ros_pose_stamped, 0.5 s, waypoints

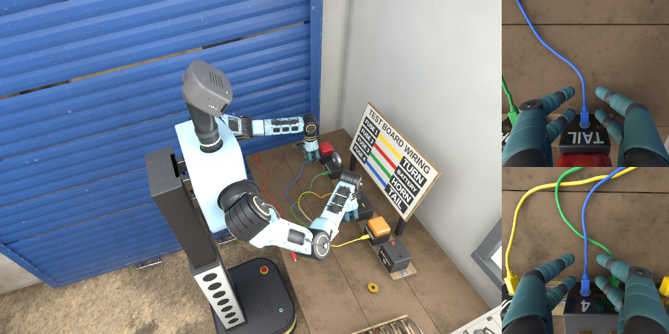R 491 -80 844, 0 0 -100, 7 100 0, 29, tips 18 -22 131, 19 23 131, -19 22 131, -19 -22 131. L 524 286 846, 2 0 -100, 10 99 0, 27, tips 19 21 131, 19 -22 131, -19 -22 131, -19 22 131. Base. Camera 11 -684 1922, 15 69 -71, 93 -34 -14
right_pose: {position: {x: 0.4909, y: -0.0802, z: 0.8443}, orientation: {x: 0.035, y: 0.999, z: 0.000, w: 0.001}}
right_gripper: {position: 0.0290}
right_thumb: {thumb_x: 0.0183, thumb_y: -0.0221, thumb_z: 0.1312}
right_index: {index_x: 0.0186, index_y: 0.0230, index_z: 0.1308}
right_middle: {middle_x: -0.0186, middle_y: 0.0221, middle_z: 0.1313}
right_ring: {ring_x: -0.0186, ring_y: -0.0222, ring_z: 0.1311}
left_pose: {position: {x: 0.5242, y: 0.2858, z: 0.8460}, orientation: {x: 0.051, y: 0.999, z: 0.000, w: 0.010}}
left_gripper: {position: 0.0272}
left_thumb: {thumb_x: 0.0190, thumb_y: 0.0213, thumb_z: 0.1311}
left_index: {index_x: 0.0186, index_y: -0.0220, index_z: 0.1308}
left_middle: {middle_x: -0.0186, middle_y: -0.0223, middle_z: 0.1311}
left_ring: {ring_x: -0.0186, ring_y: 0.0222, ring_z: 0.1310}
base: {forward: 0.0000, left: 0.0000, turn_left: 0.000}

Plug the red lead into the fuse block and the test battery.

right_pose: {position: {x: 0.4720, y: -0.0782, z: 0.8797}, orientation: {x: 0.039, y: 0.999, z: -0.001, w: 0.004}}
right_gripper: {position: 0.0260}
right_thumb: {thumb_x: 0.0182, thumb_y: -0.0211, thumb_z: 0.1312}
right_index: {index_x: 0.0186, index_y: 0.0210, index_z: 0.1309}
right_middle: {middle_x: -0.0186, middle_y: 0.0217, middle_z: 0.1307}
right_ring: {ring_x: -0.0186, ring_y: -0.0216, ring_z: 0.1305}
left_pose: {position: {x: 0.5070, y: 0.2874, z: 0.8785}, orientation: {x: 0.047, y: 0.999, z: 0.001, w: 0.010}}
left_gripper: {position: 0.0277}
left_thumb: {thumb_x: 0.0190, thumb_y: 0.0213, thumb_z: 0.1312}
left_index: {index_x: 0.0186, index_y: -0.0220, index_z: 0.1305}
left_middle: {middle_x: -0.0186, middle_y: -0.0216, middle_z: 0.1305}
left_ring: {ring_x: -0.0186, ring_y: 0.0218, ring_z: 0.1306}
base: {forward: 0.0010, left: 0.0000, turn_left: -0.001}
